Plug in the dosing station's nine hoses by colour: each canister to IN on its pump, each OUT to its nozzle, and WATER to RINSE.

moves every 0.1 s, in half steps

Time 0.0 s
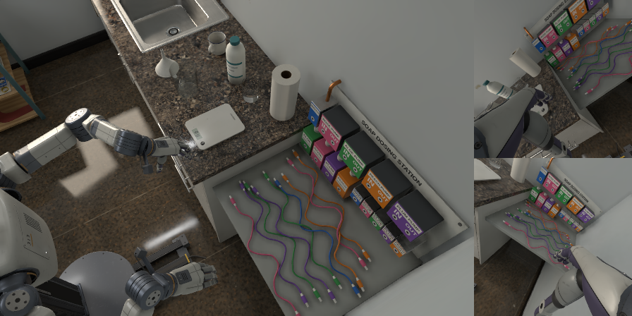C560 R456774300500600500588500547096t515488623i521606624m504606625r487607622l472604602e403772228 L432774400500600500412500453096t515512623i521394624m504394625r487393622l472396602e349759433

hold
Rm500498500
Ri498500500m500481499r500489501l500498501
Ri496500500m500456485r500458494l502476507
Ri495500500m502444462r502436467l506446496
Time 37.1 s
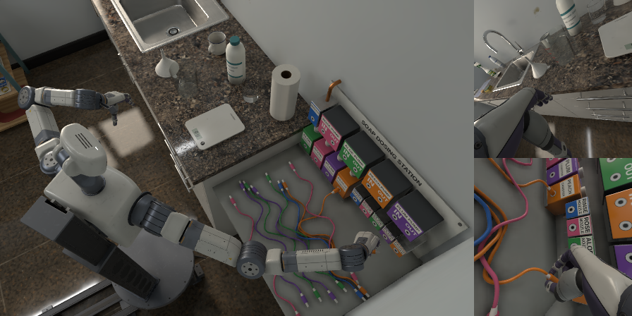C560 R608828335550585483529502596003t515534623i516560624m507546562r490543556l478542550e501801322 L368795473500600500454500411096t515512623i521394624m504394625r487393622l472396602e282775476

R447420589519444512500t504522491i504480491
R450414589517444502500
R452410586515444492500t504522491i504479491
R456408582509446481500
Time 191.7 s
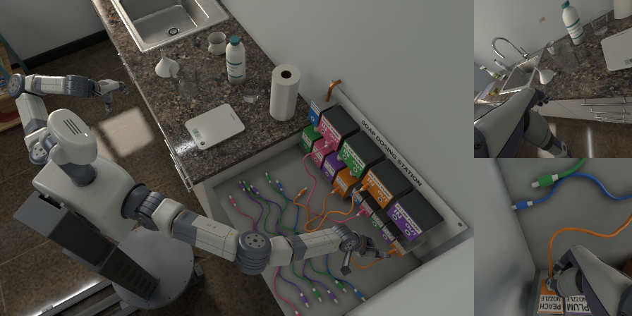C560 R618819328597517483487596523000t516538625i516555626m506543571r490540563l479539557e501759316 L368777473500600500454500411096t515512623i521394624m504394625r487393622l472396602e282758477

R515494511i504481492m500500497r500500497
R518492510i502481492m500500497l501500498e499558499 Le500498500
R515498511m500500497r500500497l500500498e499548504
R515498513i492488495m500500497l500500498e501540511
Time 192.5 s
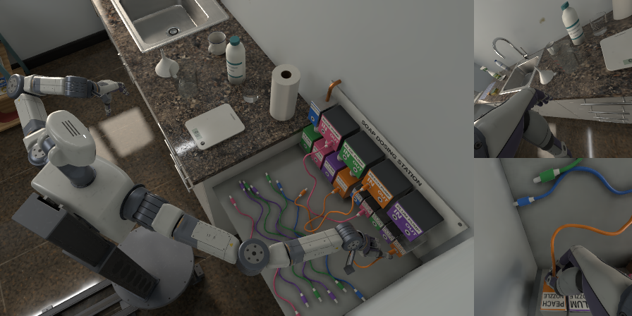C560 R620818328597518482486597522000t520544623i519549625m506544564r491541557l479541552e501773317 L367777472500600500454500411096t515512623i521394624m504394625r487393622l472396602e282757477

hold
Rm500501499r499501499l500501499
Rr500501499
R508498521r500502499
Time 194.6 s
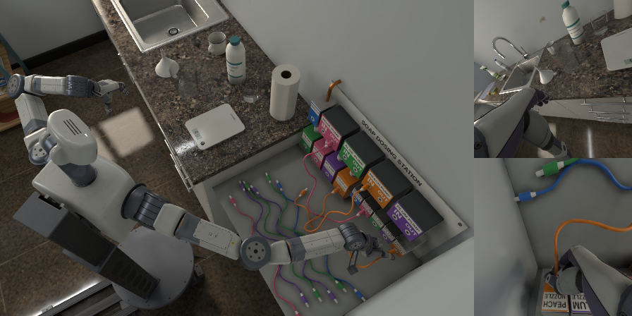C560 R623819328597518482486597521000t523545623i517553626m506545563r490543556l478542551e502776320 L368777472500600500454500411096t515512623i521394624m504394625r487393622l472396602e282757476

Ri502484493
R500500500t495510495
Rt495509495i503485493
R499498501
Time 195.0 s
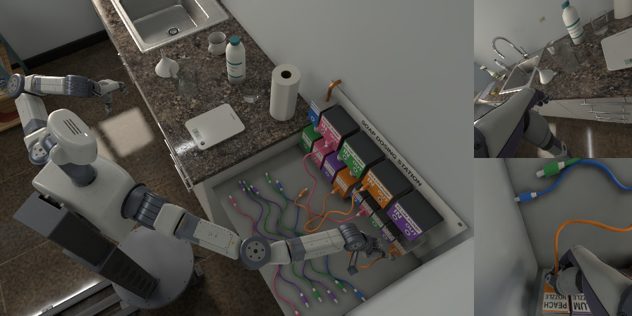C560 R623819328597518482486597521000t522545622i516552625m506545563r490543556l478542551e502777320 L368777472500600500454500411096t515512623i521394624m504394625r487393622l472396602e282757476

Rt495508495i502486494
hold
Rt496507495i502487494
hold
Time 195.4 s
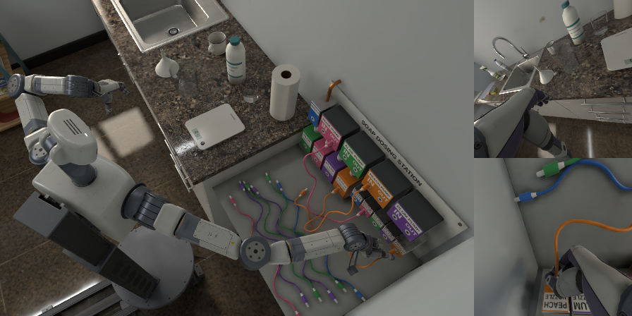C560 R623819328597518482486597521000t522545621i517552625m506545563r490543556l478542551e502777320 L368777472500600500454500411096t515512623i521394624m504394625r487393622l472396602e282757476

Ri502488495
Rt496505497i501491496m500500501l500500501
Rt495496500i499501500m500500503r500498504l501498502
Rt495484502i498513502m500497507r500496506l500499504
Rt495480503i497518503m500498509r500498509l500498505
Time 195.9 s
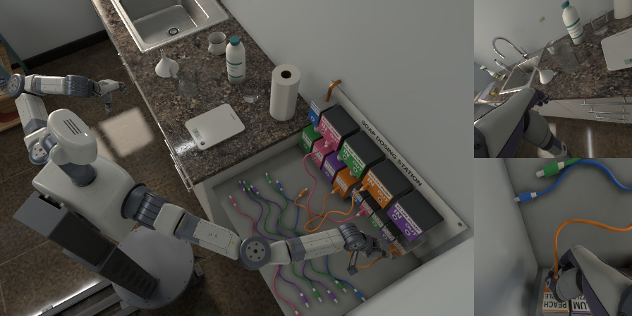C560 R623819328597518482486597521000t518536621i516558626m506543567r490540560l478540554e502777320 L368777473500600500454500411096t515512623i521394624m504394625r487393622l472396602e282757476

Rt496484502i497516502m500499507r500499506l500499504
Rt498493502m500501505l500500502 L501500501
Rt499499501m500500502r500500502l501500502
Rt500502501
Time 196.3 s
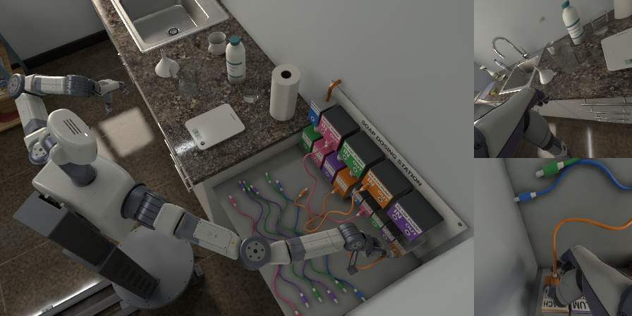C560 R623819328597518482486597521017t516525624i514570627m506544574r490540565l478540557e502776320 L368777473500600500454500411096t515512623i521394624m504394625r487393622l472396602e282757476

R500498506t500502500m500500501
R500492518504500498500t500502500l500500502
R497490521
R491496508
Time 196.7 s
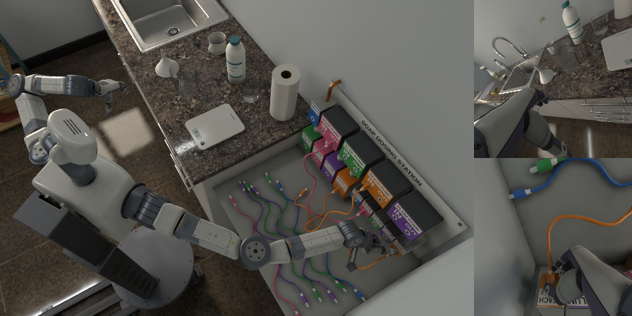C560 R623817331597517483487596523015t516527624i514571627m506544575r490540566l478540559e502776320 L368777473500600500454500411096t515512623i521394624m504394625r487393622l472396602e282757476

R487500494501498499500
R484502488t499501501
R484504491
R483506492e501424501
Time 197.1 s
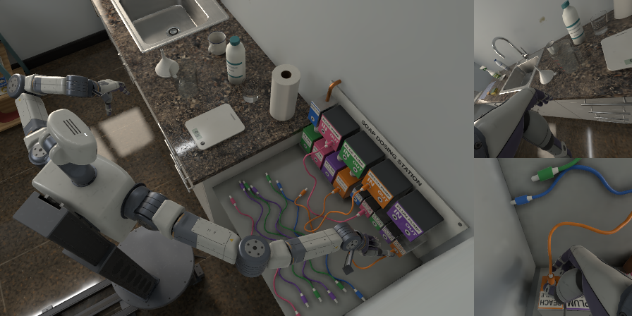C560 R619818329597516483488596523014t515528624i514571627m506544575r490540566l478540560e501766315 L368777473500600500454500411096t515512623i521394624m504394625r487393622l472396602e282757476

R484506491t500501500
hold
hold
hold
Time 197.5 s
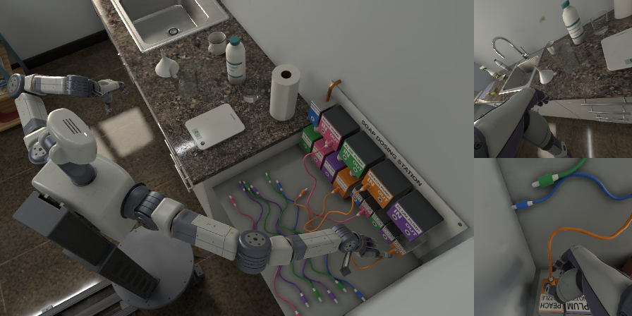C560 R618819328597517483487596523014t515528624i514571627m506544575r490540566l478540560e501757316 L368777473500600500454500411096t515512623i521394624m504394625r487393622l472396602e282757476

hold
R500500500
hold
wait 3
R501500501
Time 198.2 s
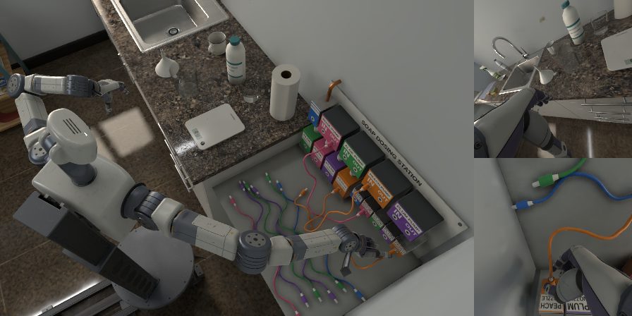C560 R618819328597517483487596523014t515528624i514571627m506544575r490540566l478540560e501757316 L368777473500600500454500411096t515512623i521394624m504394625r487393622l472396602e282757476

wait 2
R500500500
hold
Rt500504500i501492500
R499500501499500501500i501491500
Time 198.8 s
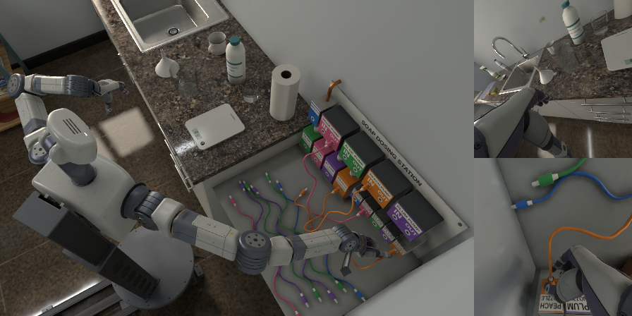C560 R618819328597517483487596523010t515530624i514567628m506544575r490540566l478540560e501758316 L368777473500600500454500411096t515512623i521394624m504394625r487393622l472396602e282757476

Rt500504500i501490500
R500502500t500504500i501491499
Rt500504500i501492499
Rt500504500
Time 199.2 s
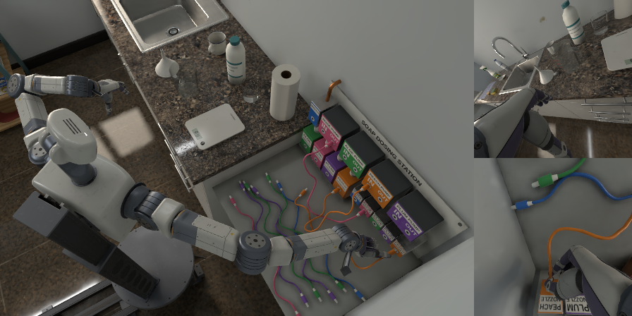C560 R618819328597517483487596523001t515534624i516558627m506544575r490540566l478540560e501759316 L368777473500600500454500411096t515512623i521394624m504394625r487393622l472396602e282757476

Rt499504500
Rt499504500i500497499
Rt500503499i501492498
Rt501510496i503485495m500500497r500500498l501500498
R501500501t502516494i504478492r500500497
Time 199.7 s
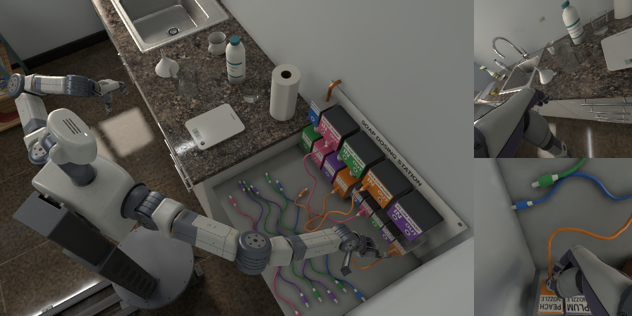C560 R618819328597517483487596523000t515536625i516555627m506544574r490540566l479540559e501759316 L368777473500600500454500411096t515512623i521394624m504394625r487393622l472396602e282757476

R506498508t502518493i504478491m500500497l501500497
R510496509m500500497r500500497
R513494509m500500497r500500497l500500498
R518494510i504479491m500500497r500500497l500500498
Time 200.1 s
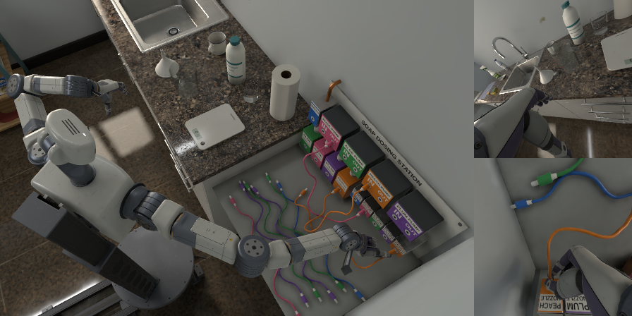C560 R618819329597518483486596523000t516536624i516553626m506544570r490540562l479540556e501767315 L367777472500600500454500411096t515512623i521394624m504394625r487393622l472396602e282757476

R519494512m500500497r500500497l500500498
R519494517
R519492517m500500497r500501497l500501498
R521492519
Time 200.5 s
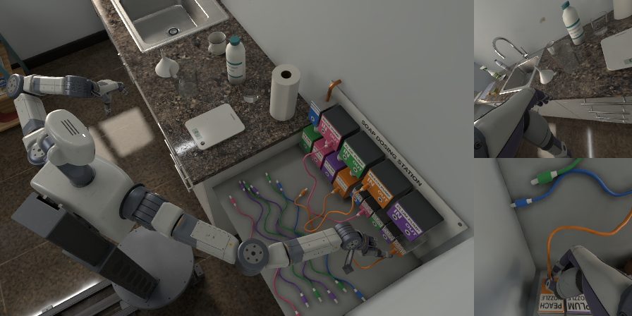C560 R619819329596519482485596523000t517536624i517553626m506544567r490540559l479540554e501774317 L367777472500600500454500411096t515512623i521394624m504394625r487393622l472396602e282757476

Rm500500497r500501498l500501498
R518492516
Rm500501498r500501499l500501498
hold
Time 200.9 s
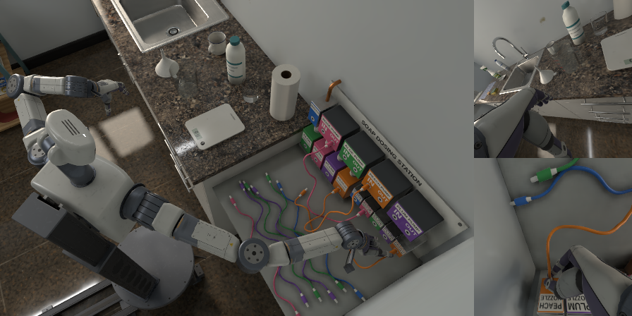C560 R620819329596519482485596522000t518536624i517553626m506544564r490541557l478541552e501775318 L367777472500600500454500411096t515512623i521394624m504394625r487393622l472396602e282757476

hold
R507490507r499501499
R500492503
R496494499
